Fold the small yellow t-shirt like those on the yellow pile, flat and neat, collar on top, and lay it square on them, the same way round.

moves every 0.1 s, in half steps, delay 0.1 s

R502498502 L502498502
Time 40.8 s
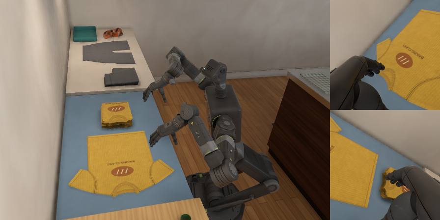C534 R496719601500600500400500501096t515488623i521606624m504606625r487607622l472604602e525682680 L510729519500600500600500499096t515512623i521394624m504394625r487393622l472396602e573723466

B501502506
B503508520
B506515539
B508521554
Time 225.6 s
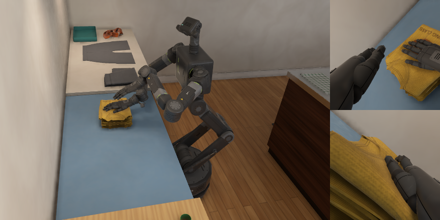C534 R433788655459590484416456468031t555604574i527645593m504654601r482645597l460623585e475750751 L459738630500600500600500502029t555396574i527357597m504347602r482355597l460377585e521711564

R502504502i499498504m500498502
R502498502i499498504
R502490502i499498504m500498502
R502478502t501500500i499499502r501499501
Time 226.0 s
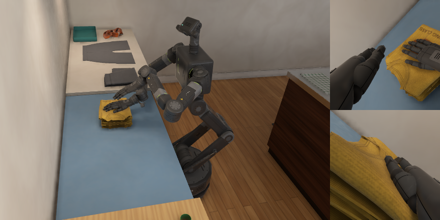C534 R433787655459590484416456467030t555603574i527644597m504653602r482645597l461623585e475749751 L459738630500600500600500502029t555396574i527357597m504347602r482355597l460377585e521711564

R502464502500500500500t501500500r500499501
R502452504m500500499
R501444506i500501499r500501500e483476506
R503444512500500498500t499501500i501501499m500501499
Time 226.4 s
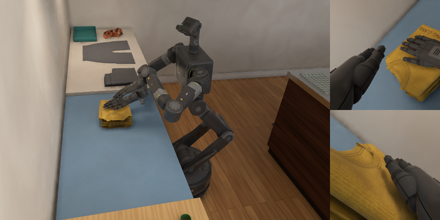C534 R433779656459590484416456467029t556603574i526643597m504652602r482645598l461622586e473747751 L459738630500600500600500502029t555396574i527357597m504347602r482355597l460377585e521711564

R504446519502498496500
R507450529503498492500r500501499
R510450537505496490500t501500500r500501498
R514452544505496486500t501500500
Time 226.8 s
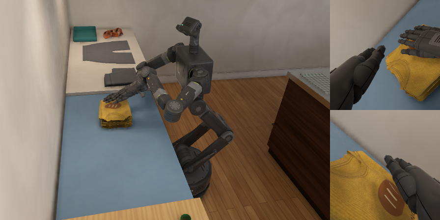C534 R434769660464592485415461465030t556604574i527644597m504653602r483646597l461622586e471742756 L459738630500600500600500502029t555396574i527357597m504347602r482355597l460377585e521711564

R513454550506496484500e486462541
R513454552506496484500t501500500r500501498
R513454552508496485500t499500500
R515452548508496485500t499500500
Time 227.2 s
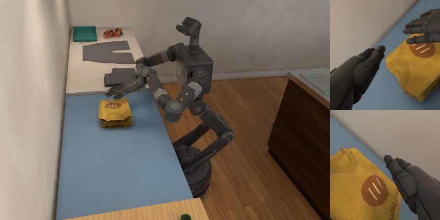C534 R437760671475596489412473461030t557603574i527644597m504653602r483643600l461622586e468735764 L459738630500600500600500502029t555396574i527357597m504347602r482355597l460377585e521712564

R514452544508498485500t499500500
R514452542508498485500t501500500r499503497
R514452540507498487500t498501500
R514452540507498487500t499501500r499503497
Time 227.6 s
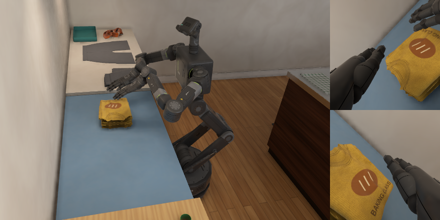C534 R440752679484598493411482459030t557604574i527644597m504653602r482645598l461622586e467728770 L459738630500600500600500502029t555396574i527357597m504347602r482355597l460377585e521711564

R512452539508498485500r500502498 L502498500
R512456537506500484500r500501498e496462522
R512456535506500484500t501499500
R511462531505500488500t501500500r500499501
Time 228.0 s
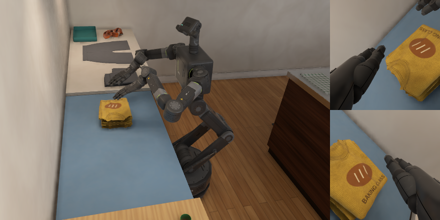C534 R443743686494600497410493458030t556604574i527644597m504653602r482646596l461622586e467721774 L459738630500600500600500502029t555396574i527357597m504347602r482355597l460377585e521711564

R510468525505500490500t499500500
R508476521505500492500t499500500
R507482515503500494500
R503490508502500496500
